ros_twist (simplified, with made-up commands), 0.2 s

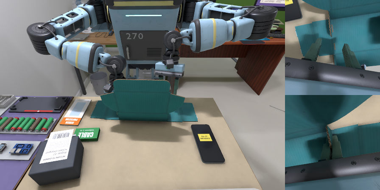R 479 -100 829, 31 0 -95, -1 -100 0, 2. L 433 111 909, 29 -2 -96, -37 -93 -9, 53. Base. Camera 949 25 1293, -79 -4 -62, -4 100 -1

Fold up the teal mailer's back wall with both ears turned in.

right_twist: {linear: {x: -0.019, y: 0.001, z: -0.014}, angular: {x: 0.02, y: -0.59, z: 0.01}}
right_gripper: {position: 0.000}
left_twist: {linear: {x: -0.111, y: 0.000, z: 0.020}, angular: {x: 0.44, y: 0.39, z: -1.50}}
left_gripper: {position: 0.060}
cmd_vel: {linear: {x: 0.000, y: 0.000}, angular: {z: 0.00}}
